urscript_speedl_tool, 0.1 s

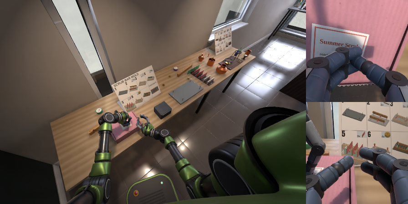R -99 779 454, -53 3 85, 84 -15 53, 8, tips 0 -14 145, 12 12 147, -12 12 147. L -195 822 436, 16 97 18, 73 -24 64, 0, tips 0 -1 142, 12 -2 146, -12 -1 145. Base. Camera 916, 0 79 62, 100 0 0

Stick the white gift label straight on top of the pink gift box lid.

speedl(in_tool([0.000, 0.000, 0.000, 0.00, 0.00, 0.00]), a=5) # right
rq_move(238) # right
set_thumb([0.000, 0.000, 0.000]) # right
set_index([0.000, 0.000, 0.000]) # right
set_middle([0.000, 0.000, 0.000]) # right
speedl(in_tool([0.002, -0.031, 0.021, 0.00, 0.00, 0.00]), a=5) # left
rq_move(255) # left
set_thumb([0.000, 0.000, 0.000]) # left
set_index([0.000, 0.000, 0.000]) # left
set_middle([0.000, 0.000, 0.000]) # left
set_base([0.000, 0.000, 0.00])
